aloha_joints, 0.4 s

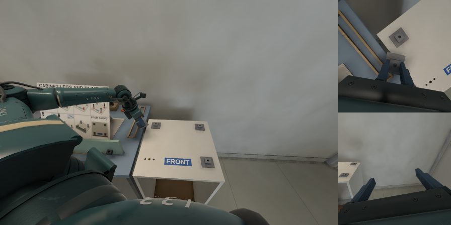R joints -32 8 81 138 110 -73 113, 245 -426 982, 96 24 -12, 26 -89 38, 110. L joints 99 89 -114 111 -96 60 2, 403 430 805, 25 -9 -96, -34 -94 0, 27. Torso joints 310. Base. Head 33 39. Camera 101 47 1249, 65 42 -63, 54 -84 0
[1.725, 1.555, -1.988, 1.929, -1.679, 1.054, 0.043, 0.24, -0.558, 0.136, 1.416, 2.401, 1.921, -1.269, 1.977, 1.00, 0.310, 0.000, 0.000, 0.000, 0.576, 0.682]

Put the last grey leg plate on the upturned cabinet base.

[1.665, 1.650, -2.023, 2.220, -1.760, 1.032, -0.162, 0.00, -0.559, 0.144, 1.421, 2.404, 1.923, -1.267, 1.988, 1.00, 0.307, 0.000, 0.000, 0.000, 0.575, 0.682]
